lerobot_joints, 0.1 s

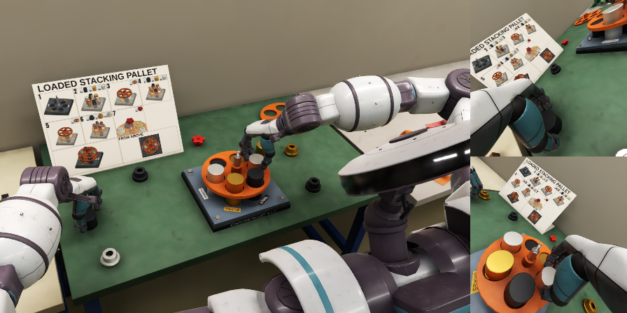R joints 141 40 -101 123 -115 67 -110, 681 -3 117, 1 0 -100, 94 35 1, 40, tips 21 28 153, 34 88 154, 8 90 154. L joints 117 87 -84 107 93 -50 -7, 679 504 37, 0 0 -100, -90 43 0, 61, tips 21 -17 153, 34 -99 154, 9 -99 155. Torso joints 282. Base. Camera -185 485 921, 70 -34 -63, -37 -92 8
{"right_j1.pos": 141.5, "right_j2.pos": 40.0, "right_j3.pos": -100.7, "right_j4.pos": 122.7, "right_j5.pos": -115.5, "right_j6.pos": 67.1, "right_j7.pos": -109.9, "right_grip.pos": 34, "right_thumb_x.pos": 20.7, "right_thumb_y.pos": 28.2, "right_thumb_z.pos": 152.9, "right_index_x.pos": 34.2, "right_index_y.pos": 87.6, "right_index_z.pos": 154.5, "right_middle_x.pos": 8.2, "right_middle_y.pos": 89.8, "right_middle_z.pos": 154.3, "left_j1.pos": 116.7, "left_j2.pos": 87.2, "left_j3.pos": -83.8, "left_j4.pos": 106.8, "left_j5.pos": 93.4, "left_j6.pos": -50.5, "left_j7.pos": -7.5, "left_grip.pos": 51, "left_thumb_x.pos": 21.1, "left_thumb_y.pos": -17.4, "left_thumb_z.pos": 153.0, "left_index_x.pos": 33.6, "left_index_y.pos": -98.7, "left_index_z.pos": 154.3, "left_middle_x.pos": 9.1, "left_middle_y.pos": -99.1, "left_middle_z.pos": 154.7, "t1.pos": 281.8, "forward.pos": 0.0, "left.pos": 0.0, "turn_left.pos": 0.0}

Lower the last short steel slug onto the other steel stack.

{"right_j1.pos": 141.3, "right_j2.pos": 39.9, "right_j3.pos": -100.8, "right_j4.pos": 122.7, "right_j5.pos": -115.5, "right_j6.pos": 67.1, "right_j7.pos": -109.9, "right_grip.pos": 21, "right_thumb_x.pos": 22.9, "right_thumb_y.pos": 60.4, "right_thumb_z.pos": 143.8, "right_index_x.pos": 32.4, "right_index_y.pos": 73.1, "right_index_z.pos": 151.2, "right_middle_x.pos": 8.4, "right_middle_y.pos": 72.5, "right_middle_z.pos": 149.0, "left_j1.pos": 116.5, "left_j2.pos": 87.1, "left_j3.pos": -83.8, "left_j4.pos": 106.7, "left_j5.pos": 93.3, "left_j6.pos": -50.2, "left_j7.pos": -7.5, "left_grip.pos": 51, "left_thumb_x.pos": 21.2, "left_thumb_y.pos": -17.3, "left_thumb_z.pos": 153.0, "left_index_x.pos": 33.6, "left_index_y.pos": -99.0, "left_index_z.pos": 154.3, "left_middle_x.pos": 9.0, "left_middle_y.pos": -99.2, "left_middle_z.pos": 154.7, "t1.pos": 281.7, "forward.pos": 0.0, "left.pos": 0.2, "turn_left.pos": 0.0}
